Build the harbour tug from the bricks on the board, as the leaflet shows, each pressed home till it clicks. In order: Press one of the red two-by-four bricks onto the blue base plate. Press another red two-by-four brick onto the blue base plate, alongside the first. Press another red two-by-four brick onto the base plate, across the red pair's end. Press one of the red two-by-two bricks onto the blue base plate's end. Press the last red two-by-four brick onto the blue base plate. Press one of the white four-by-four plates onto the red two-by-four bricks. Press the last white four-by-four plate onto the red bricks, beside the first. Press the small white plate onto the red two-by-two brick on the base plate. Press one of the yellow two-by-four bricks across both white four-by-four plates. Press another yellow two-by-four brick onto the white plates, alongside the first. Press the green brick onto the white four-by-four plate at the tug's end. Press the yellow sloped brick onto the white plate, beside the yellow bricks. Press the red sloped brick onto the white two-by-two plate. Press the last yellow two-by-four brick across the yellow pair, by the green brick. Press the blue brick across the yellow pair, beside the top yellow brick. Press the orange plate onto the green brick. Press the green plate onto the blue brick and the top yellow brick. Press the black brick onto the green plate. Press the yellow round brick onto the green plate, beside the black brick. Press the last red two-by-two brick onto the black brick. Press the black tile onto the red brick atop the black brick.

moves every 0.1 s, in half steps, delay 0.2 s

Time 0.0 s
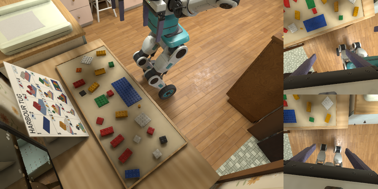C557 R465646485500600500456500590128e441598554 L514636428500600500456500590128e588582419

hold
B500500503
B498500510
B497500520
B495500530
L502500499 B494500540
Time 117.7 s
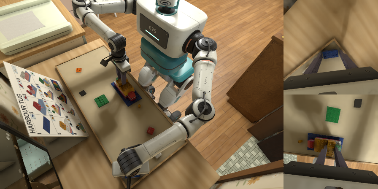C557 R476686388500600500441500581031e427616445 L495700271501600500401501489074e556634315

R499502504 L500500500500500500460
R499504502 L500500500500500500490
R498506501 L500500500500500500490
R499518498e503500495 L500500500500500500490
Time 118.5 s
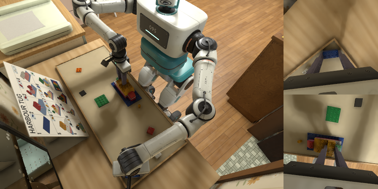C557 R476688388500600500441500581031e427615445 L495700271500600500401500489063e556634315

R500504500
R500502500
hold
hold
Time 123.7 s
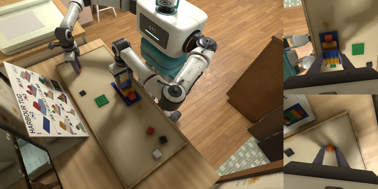C557 R404702419500600500492500600041e418626493 L480687382500600501419501442063e530626325

L496502499500500500500
hold
L499504498
L500516500
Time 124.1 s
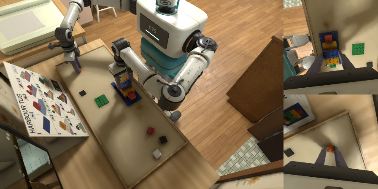C557 R404702419500600500492500600031e418626493 L480687382501600500419501442063e529626326

L500528500
L500530500
hold
L499514498
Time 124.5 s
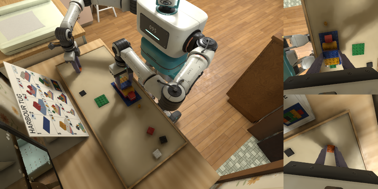C557 R404702419500600500492500600031e418626493 L480688382500600500419500442063e529626326

L500504500
L500500500
hold
hold
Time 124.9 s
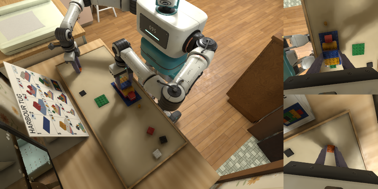C557 R404702419500600500492500600031e417626493 L480688382500600500419500442063e529626326

hold
L500500500500500500510
hold
hold
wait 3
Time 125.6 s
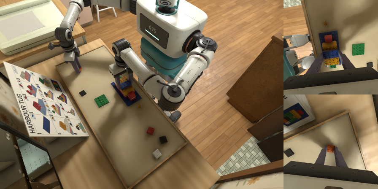C557 R404702419500600500492500600031e418626493 L480688382500600500419500442073e529626326

R500498500 L500498500
R500480500 L500480500
R504462499500502500500 L501462498500498500500
R521456494500510500500 L513462481500490500500
R541460483500520500500 L524472463500480500500
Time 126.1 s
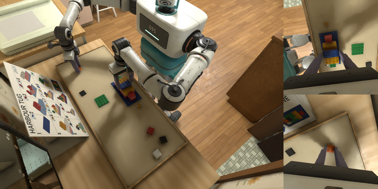C557 R404699419500600500492500600031e418625493 L480685382500600500419500441073e529626326

R563470474500530500500 L539484444500470500500
R579476472499534498500 L548494431500466500469
R585480470499536498500e500480471 L553504425499464498500
R585480470501536498500 L554510423499464498500
